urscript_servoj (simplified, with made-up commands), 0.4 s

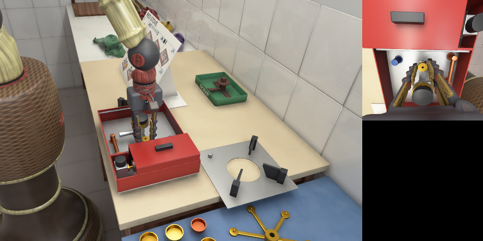R joints 25 16 39 94 0 30 -132, 499 -218 53, 0 0 -100, -96 -28 0, 30. Torso joints 250. Base. Camera 473 -925 632, 15 80 -58, 99 -15 5
servoj([0.4365, 0.2805, 0.6880, 1.6452, 0.0002, 0.5278, -2.2964])
rq_move(197)
set_torso([0.250])
set_base([0.000, 0.000, 0.0000])

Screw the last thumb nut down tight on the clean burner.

servoj([0.4367, 0.2805, 0.6879, 1.6463, -0.0022, 0.5265, -2.8938])
rq_move(214)
set_base([0.000, 0.000, -0.0002])
